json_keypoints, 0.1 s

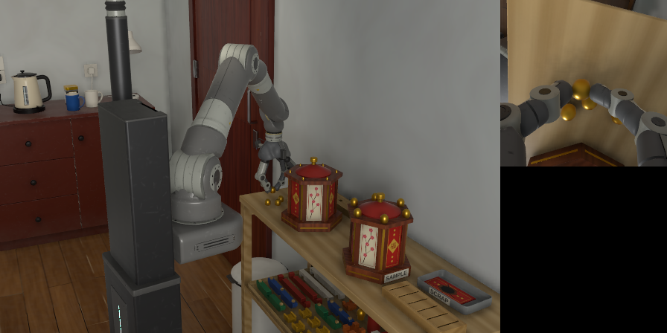R 564 389 53, 0 0 -100, 100 4 0, 16, tips 0 -24 176, 30 120 161, 0 16 178, -30 121 160. Base. Camera -559 -1283 826, 49 81 -33, 85 -52 0
{"arm": {"points": [563.7, 389.2, 172.6, 545.6, 388.3, 52.6, 582.0, 389.8, 52.6], "thumb": [0.0, -23.7, 175.5], "index": [30.3, 120.2, 160.5], "middle": [0.0, 16.0, 177.5], "ring": [-30.3, 120.9, 160.3]}, "base": [0.0, 0.0, 0.000]}

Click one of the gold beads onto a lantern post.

{"arm": {"points": [564.1, 382.2, 223.4, 553.4, 381.7, 103.4, 574.8, 382.4, 103.4], "thumb": [0.0, -15.8, 172.5], "index": [30.3, 112.2, 166.5], "middle": [0.0, 6.6, 173.2], "ring": [-30.3, 112.9, 166.3]}}
